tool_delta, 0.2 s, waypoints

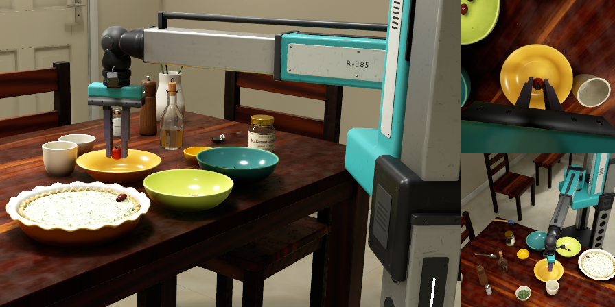R -261 479 1743, 0 100 -1, -99 0 10, 26. Camera 1307, 1 26 97, 100 -3 0

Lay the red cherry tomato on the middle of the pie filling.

R516500470500500500498
